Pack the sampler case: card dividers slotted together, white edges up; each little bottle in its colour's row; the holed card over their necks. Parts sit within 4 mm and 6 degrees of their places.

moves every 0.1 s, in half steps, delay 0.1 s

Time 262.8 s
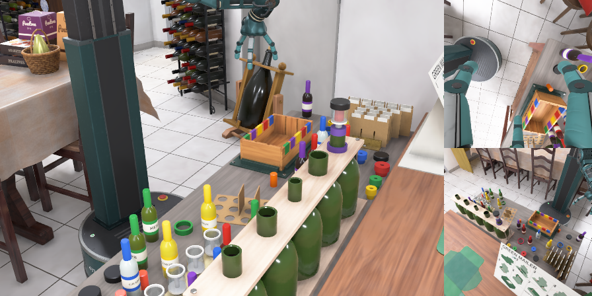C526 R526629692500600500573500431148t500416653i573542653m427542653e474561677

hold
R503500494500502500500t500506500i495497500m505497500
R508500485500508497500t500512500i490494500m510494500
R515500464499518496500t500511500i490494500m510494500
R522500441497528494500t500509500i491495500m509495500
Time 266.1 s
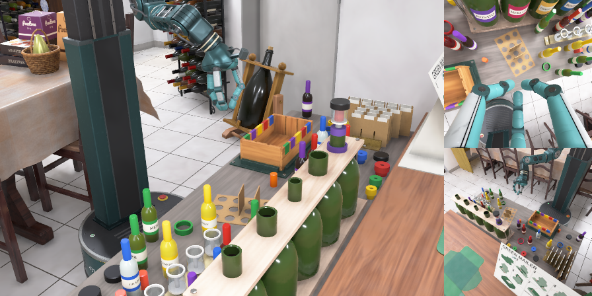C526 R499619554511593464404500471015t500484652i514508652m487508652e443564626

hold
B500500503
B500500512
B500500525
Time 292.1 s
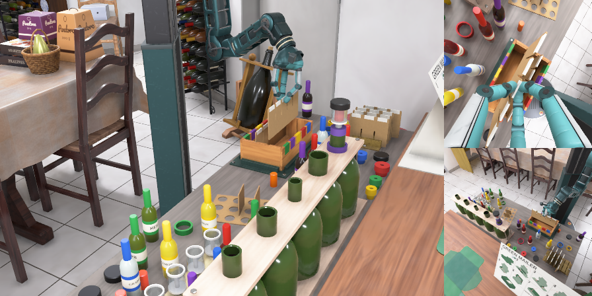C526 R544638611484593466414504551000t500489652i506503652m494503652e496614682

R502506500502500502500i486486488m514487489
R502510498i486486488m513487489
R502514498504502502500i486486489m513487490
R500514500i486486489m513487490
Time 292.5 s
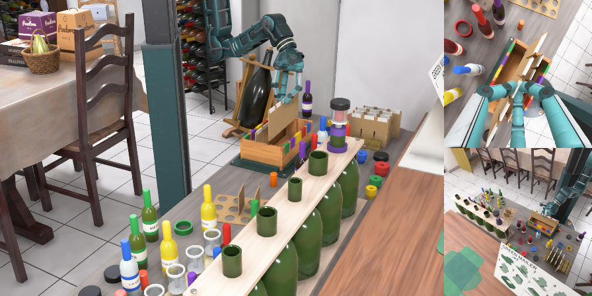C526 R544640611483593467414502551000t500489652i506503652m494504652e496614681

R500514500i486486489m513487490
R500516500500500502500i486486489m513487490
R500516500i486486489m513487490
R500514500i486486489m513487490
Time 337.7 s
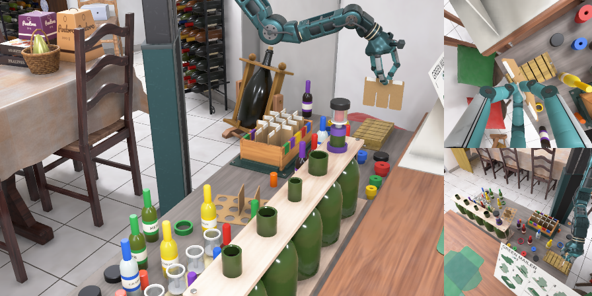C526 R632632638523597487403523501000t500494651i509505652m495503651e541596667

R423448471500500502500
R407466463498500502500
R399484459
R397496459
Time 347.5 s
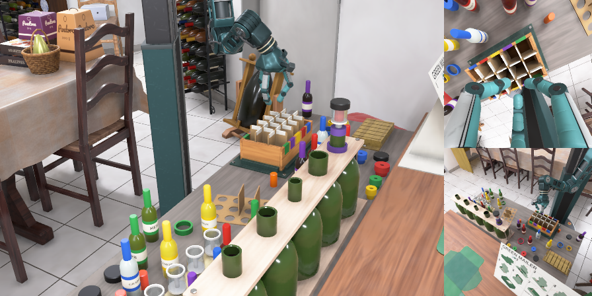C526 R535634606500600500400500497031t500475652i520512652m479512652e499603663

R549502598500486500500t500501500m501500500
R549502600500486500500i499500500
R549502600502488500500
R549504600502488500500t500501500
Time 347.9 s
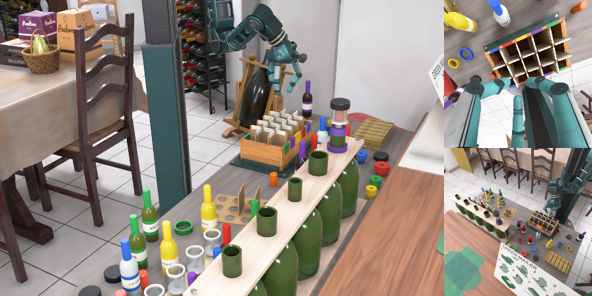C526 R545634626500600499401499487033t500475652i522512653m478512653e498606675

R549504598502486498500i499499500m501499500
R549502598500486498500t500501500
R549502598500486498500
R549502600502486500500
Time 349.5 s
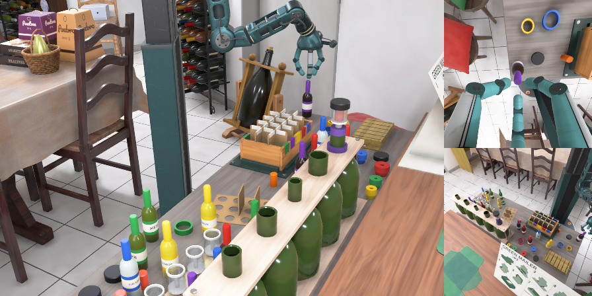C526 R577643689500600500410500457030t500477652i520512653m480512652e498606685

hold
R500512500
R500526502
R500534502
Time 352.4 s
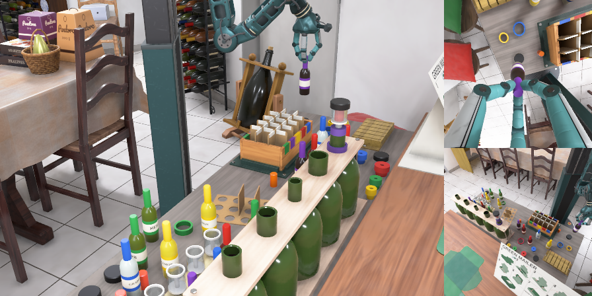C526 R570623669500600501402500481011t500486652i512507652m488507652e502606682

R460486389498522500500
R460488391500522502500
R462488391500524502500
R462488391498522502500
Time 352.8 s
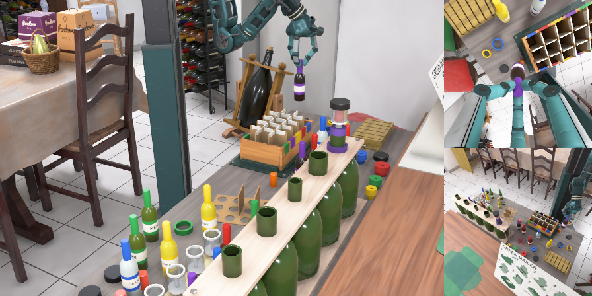C526 R561620647500600501400500497011t500486652i512507652m488507652e503605677

R462488391498522500500
R460486389498522500500
R460486389498522500500
R462486391498522502500
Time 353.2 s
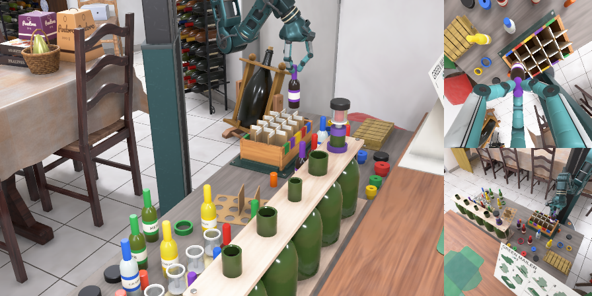C526 R553618624500600500401500513011t500486652i512507652m488507652e506604668

R464488395498522502500
R467488405498520500500
R471494423498518500500
R480506447498514500500
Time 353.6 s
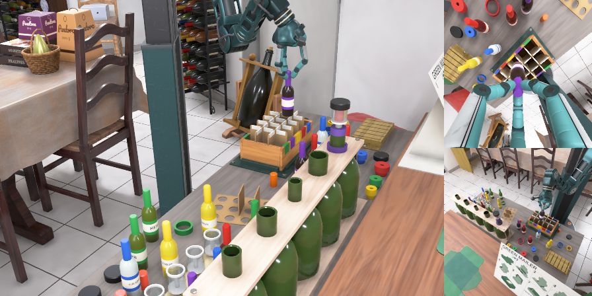C526 R546616603500600500404500528011t500486652i512507652m488507652e507600656

R489520470498508500500
R496524488500504500500
R498520498
R500512500
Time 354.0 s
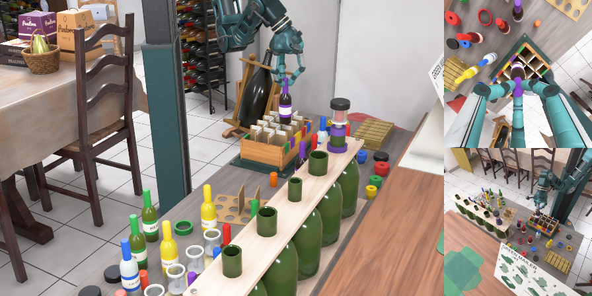C526 R544620598500600500406500533011t500486652i512507652m488507652e506599653

R500504500498500500500
hold
R500498502
hold
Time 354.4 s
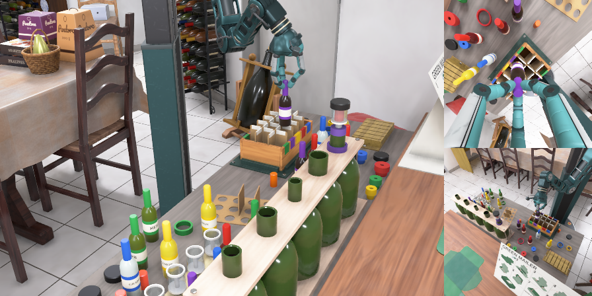C526 R544621597500600500406500533011t500486652i512507652m488507652e506600654

hold
R498506500
R496516498
R498522498
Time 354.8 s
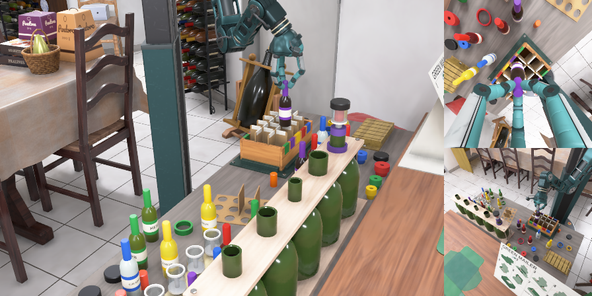C526 R544622598500600500406500533011t500486652i512507652m488507652e506600654

R500524500
R500536502
R498552502
R498568502
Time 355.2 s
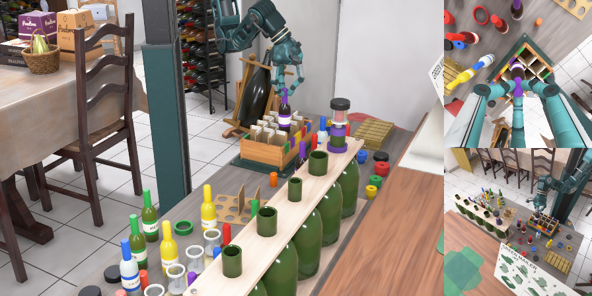C526 R544628597500600500406500533011t500486652i512507652m488507652e504601657

R498578502
R498576502
R498568502t500516491i478487486m521488486
R498548500t500506497i492495496m508496496
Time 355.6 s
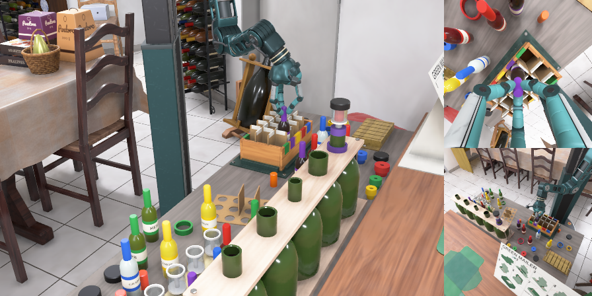C526 R543644598500600500406500533011t500486652i512507652m488507652e502603662

R500528500t500499500i501500500m499500500
R500510500t500499500
Rt500499500i501501500m499501500
Rt500498499i501501499m499501499
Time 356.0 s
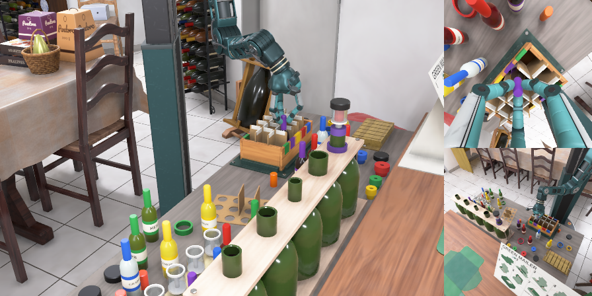C526 R543649598500600500406500533016t500484652i514508653m486508653e501603664

R500500500
R500498500i501501500m499501500
R500484500t500497500i504502500m497502500
R502466500t500496501i505503501m496502501
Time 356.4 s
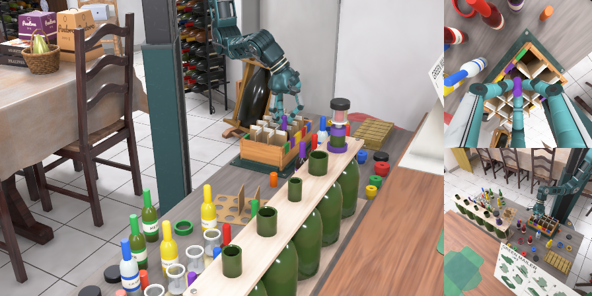C526 R543649598500600500406500533019t500482651i515509652m485509652e501603664

R506450502500498500500t500495501i505503500m496502500
R512440506500496500500t500497501
R528446513502496500500m498501500
R547460520502496500500
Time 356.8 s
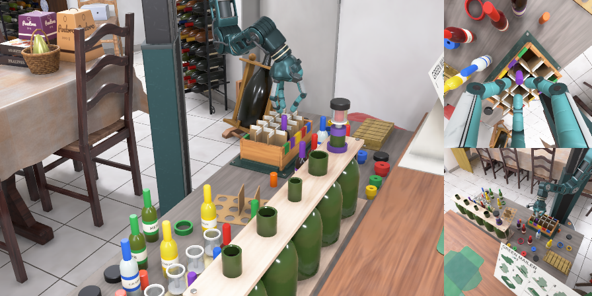C526 R546637599500600500405500531029t500477653i520512652m481511652e503602661

R571480532500494500500
R589494541500492500500
R602502547500492500500
R606502546500492500500
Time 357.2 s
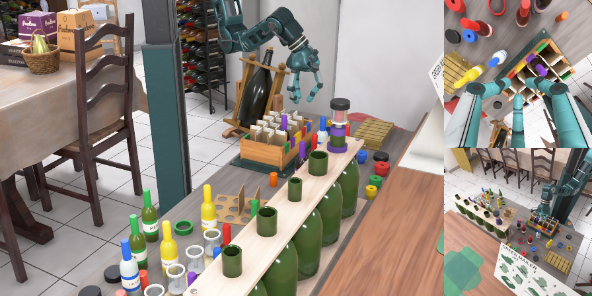C526 R560635605500600500404500527030t500477653i520512652m480512652e508602661

R606504546500492500500
R604504547500492500500
R600504547500492498500
R594506543500492498500
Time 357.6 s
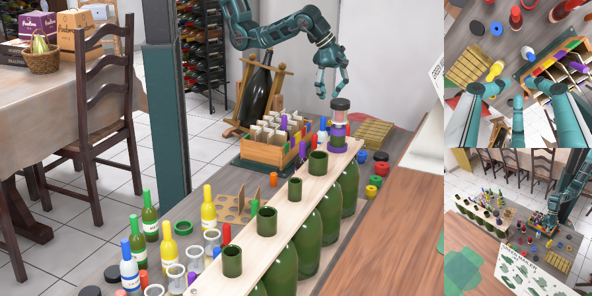C526 R582636615499600500402499522030t500477653i520512652m480512652e517599661

R573518534500492498500
R551530522
R526536513500496498500
R510532506
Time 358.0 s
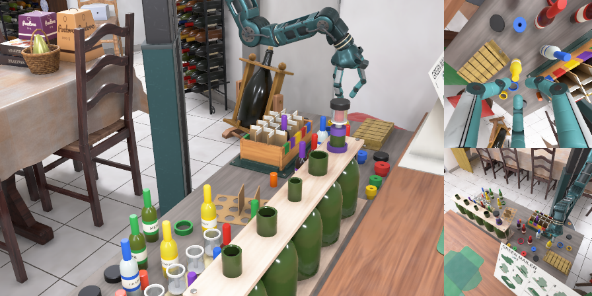C526 R596641621500600500401500517030t500477653i520512652m480512652e526596662

R502520502
hold
hold
hold
R498512500
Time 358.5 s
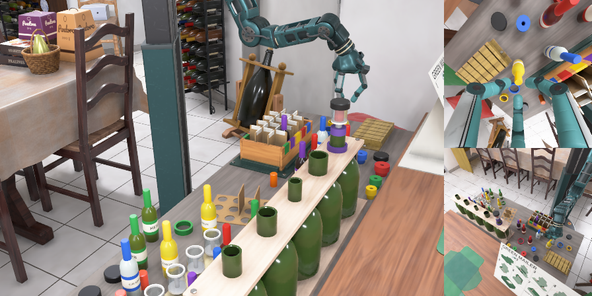C526 R596644622500600500401500517030t500477653i520512652m480512652e525596662

R498526500
R498534500
R498534500
R498528500
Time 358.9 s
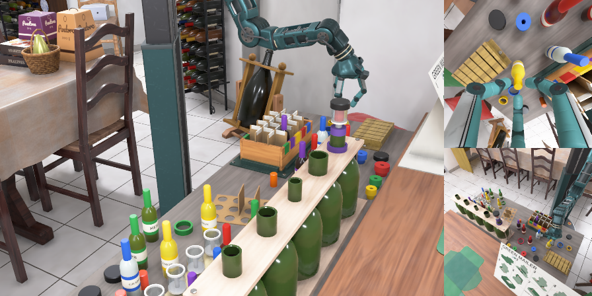C526 R596649622500600500401500517030t500477653i520512652m480512652e525597662

R500520500t500503500i498499500m502499500
R500510500t500505500i496498500m504498500
R500506500t500505500
Rt500505500i496498500m504498500
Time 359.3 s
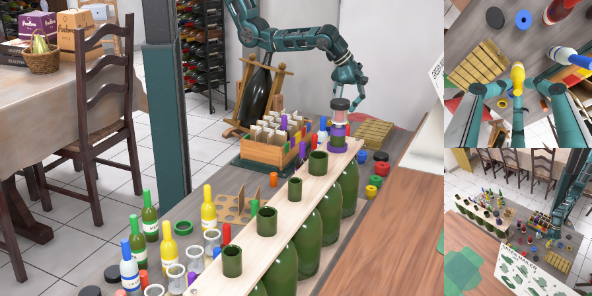C526 R596652622500600500401500517024t500480653i518510652m482510652e524597663

R500502500t500505500i496498500m504498500
R500502500t500505500i496498500m504498500
Rt500506500i496497500m504498500
R500502500t500502499i499499499m501500499
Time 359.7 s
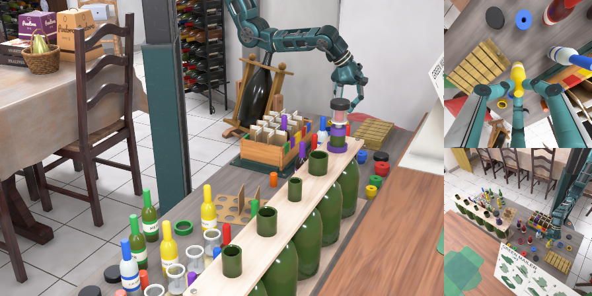C526 R596653622500600500401500517015t500485653i515508653m486508653e524597663

Rt500509495i488493494m511494494
Rt500518489i478487485m522488485
Rt500523485i472484479m528484479
R500498500t500522486m527484480
R500486500t500521487
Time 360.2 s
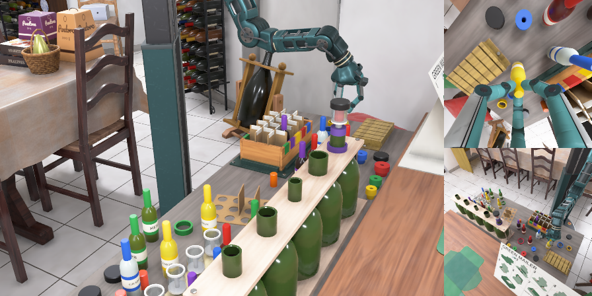C526 R596653621500600500401500517012t500487652i513507652m487507651e524597663

R500468500
R498442498500506500500
R494420498500510500500
R480404493500514500500
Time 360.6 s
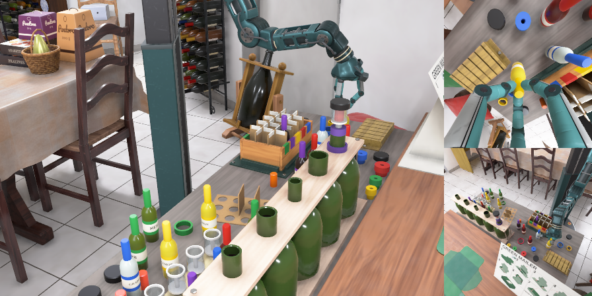C526 R596645621500600500402500519011t500488651i513507652m487507651e525597662

R462398489502516500500
R437406480502518502500
R417424475500516502500
R401446469500516502500
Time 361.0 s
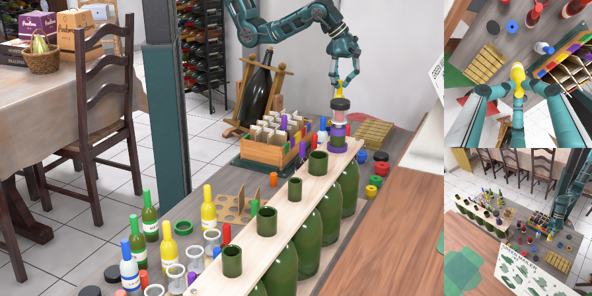C526 R589628619501600500404501528011t500488651i513507652m487507651e523597661

R393462468500516502500
R389472466500518502500
R391474466500516502500
R403480469502514502500
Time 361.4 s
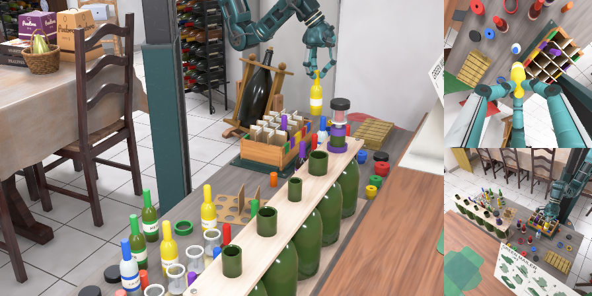C526 R568619613501600500408501539011t500488651i513507652m487507651e515599660

R421486475502512502500
R445504482500510502500
R468518489500506502500
R486524496500504500500
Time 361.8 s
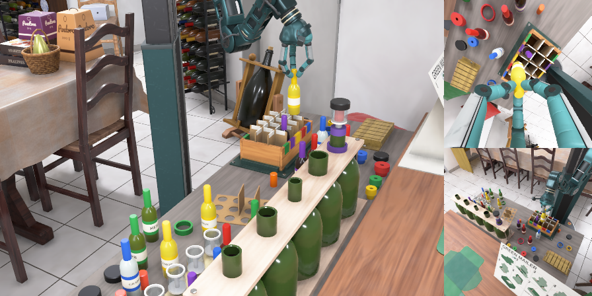C526 R550617607500600500412500548011t500488651i513507652m487507651e508601660

R496520500
R500512500
hold
hold
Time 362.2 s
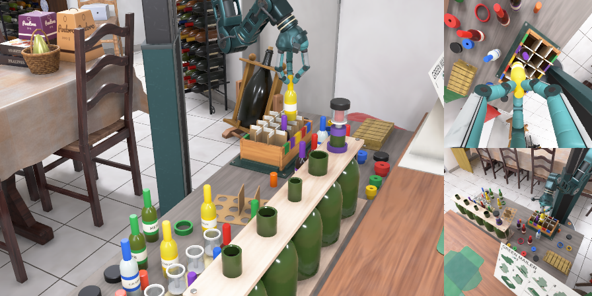C526 R549621607500600500413500549011t500488651i513507652m487507651e507602661

hold
R498506500
R498516502500500502500
R498522502
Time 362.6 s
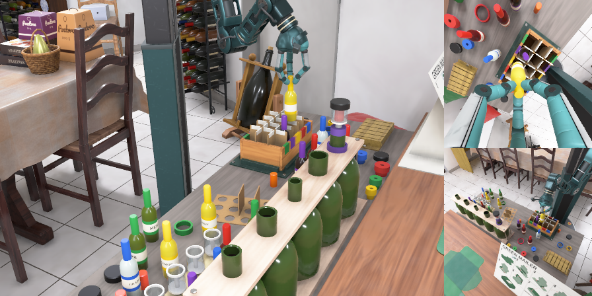C526 R549621607500600500413500549011t500488651i513507652m487507651e506602662

R500524500
R502536500
R500550500
R500568502
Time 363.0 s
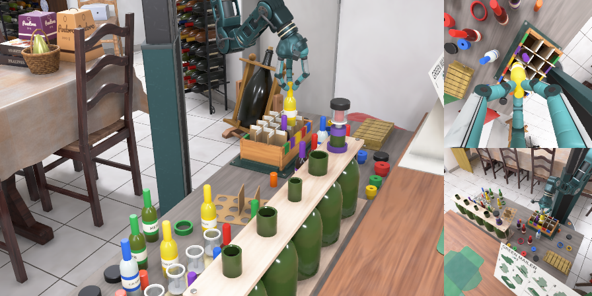C526 R549627607499600500413499549011t500488651i513507652m487507651e505603664

R498578500t500521488i472486480m527485481
R498578502i472486480m527485481
R498566500t500516492i478489486m521488487
R498548500t500506497i492496496m508496496
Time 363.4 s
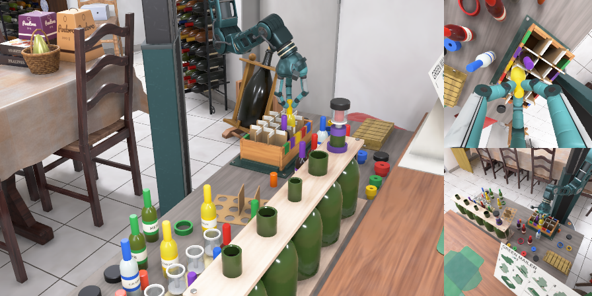C526 R549644607499600501413499549011t500488652i513507652m487507651e501605670

R498528500t500500499i501500500m499500500
R500512502t500499500
R500502502t500499499i501501499m499501499
Rt500499500
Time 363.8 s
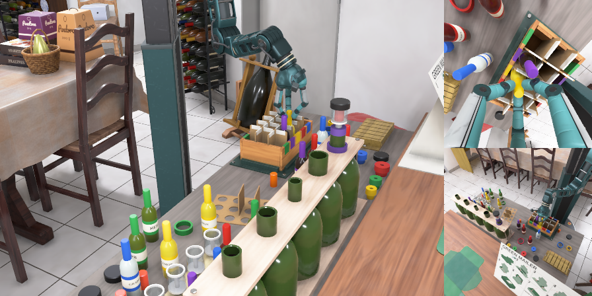C526 R549650607499600500413499549015t500486652i514508652m486508652e501605671

hold
R500498500t500498499i502501500m498501500
R500484500t500497499i502501500m497501500
R500466498
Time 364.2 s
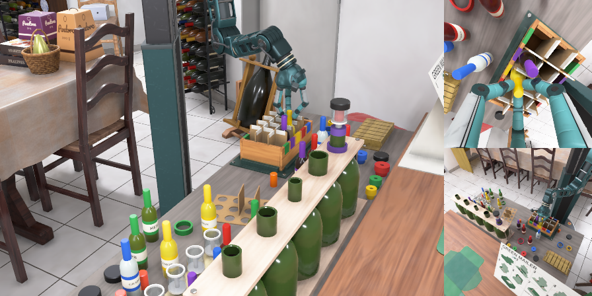C526 R549649607499600501413499549019t500483652i516509651m484509651e501605671

R504448496t500495501i503502501m497502501
R512440494500498500500i503502501
R530446485500496500500t500496501m498501501
R547460472500496500500
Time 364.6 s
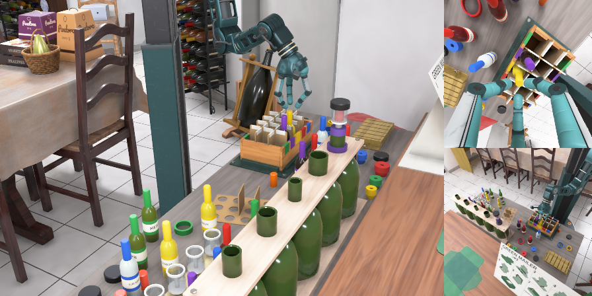C526 R551639606500600500412500548027t500478652i519511652m481511652e502604668

R569480458500496500500
R586494447500496500500
R596502443500496500500
R598502441500494498500
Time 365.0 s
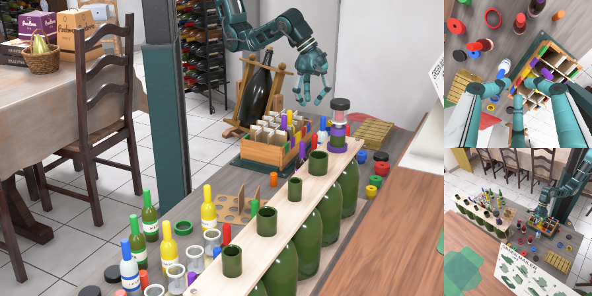C526 R565635597499600500411499546029t500477652i519511652m481511652e512600658

R594504443
R588506447498496498500
R569518458498496500500
R549530470498496498500
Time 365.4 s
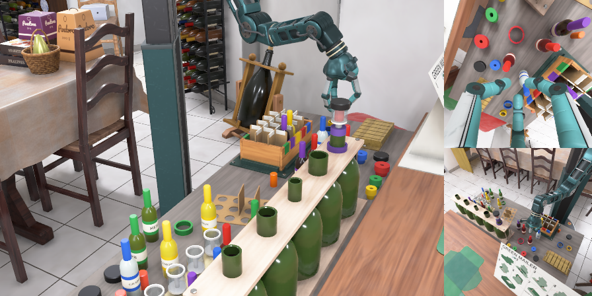C526 R584636586499600500410499543029t500477652i519511652m481511652e525589645

R527538483
R512534492498498498500
R502520498
hold
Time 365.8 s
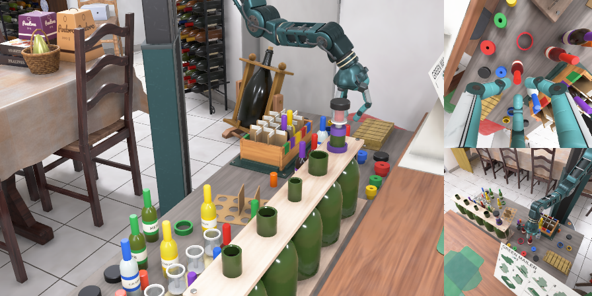C526 R589643583499600500409499541029t500477652i519511652m481511652e530583640

hold
hold
R500514502
R502526502
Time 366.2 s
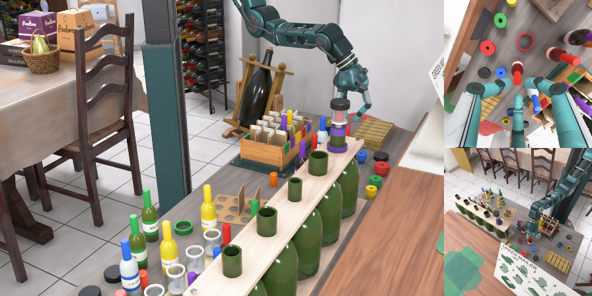C526 R589644583500600500409500541029t500477652i519511652m481511652e530584641

R502534504
R502532500
R500528500
R500520500t500502500i498499500m502499500
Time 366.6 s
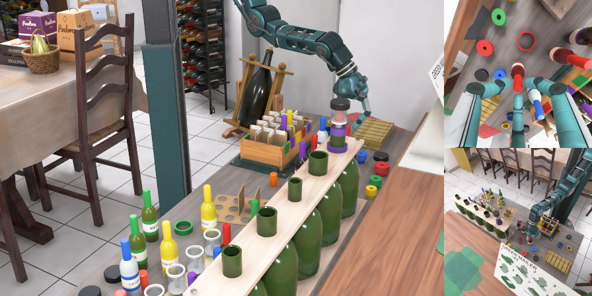C526 R589650583500600500409500541029t500477652i519511652m481511652e531583640

R498512502t500505500i496498500m504498500
hold
R500502500t500505500i496498500m504498500
R500502500t500505500i496498500m504498500
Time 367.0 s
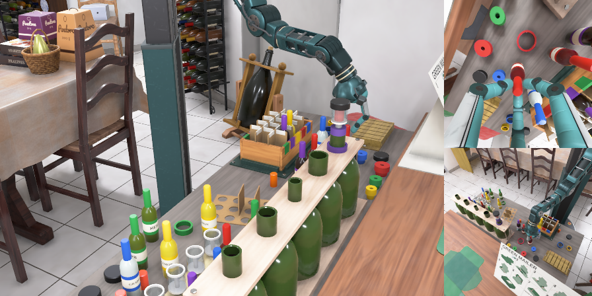C526 R589652583500600500409500541021t500481652i516509652m484509652e531583640

R500504500t500505500i496498500m504498500
Rt500502500i496497500m504498500
Rt500504498i494497497m505497497
Rt500513493i484491490m516491490
Rt500521487i475485481m525485481
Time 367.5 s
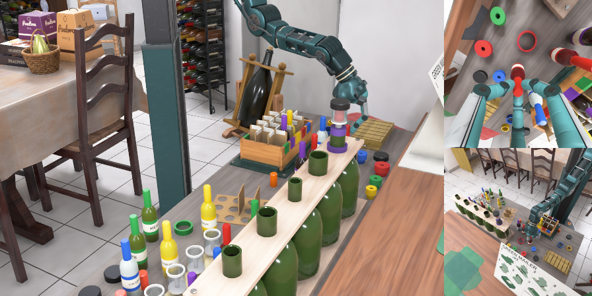C526 R589653583500600500409500541014t500485652i513508653m487508652e531583640

Rt500522487i473484480m527484480
R500498500
R500486500
R500468500
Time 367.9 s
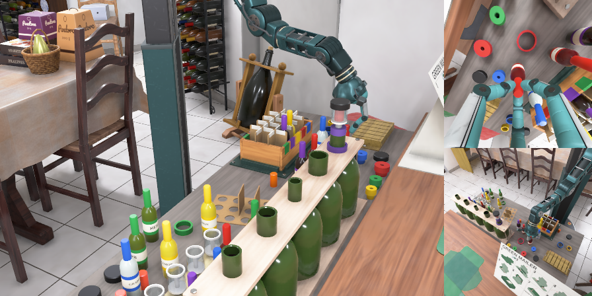C526 R589652583500600500409500541011t500486651i512507652m488507651e531583640

R502442500
R500420500
R500398500
R498386502
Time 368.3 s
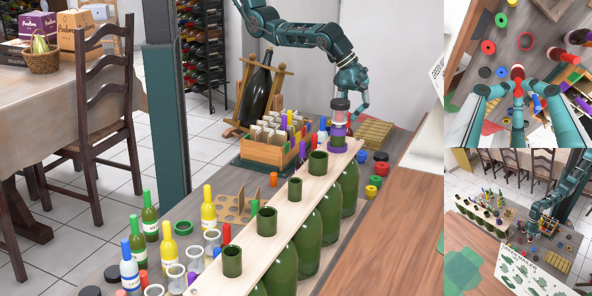C526 R589640583500600499409500541011t500486651i512507652m488507651e530584641

R498384512
R495388526
R490408546
R484432563
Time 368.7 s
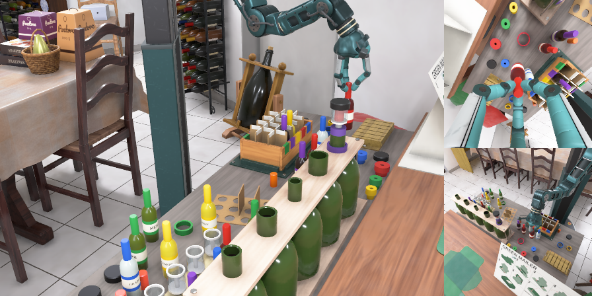C526 R588618587500600499409501541011t500486651i512507652m488507651e531583641

R477462581
R469480593
R449496592
R429500578
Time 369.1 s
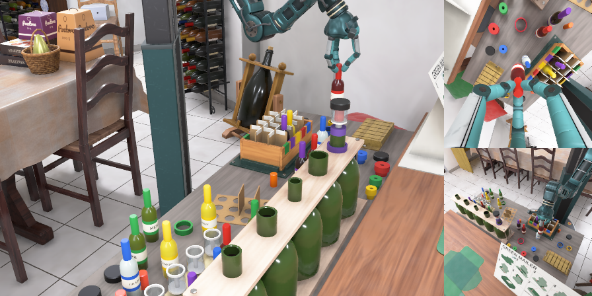C526 R583610603500600499409501541011t500486651i512507652m488507651e529589648

R408504559
R395504542
R403510525
R423518517
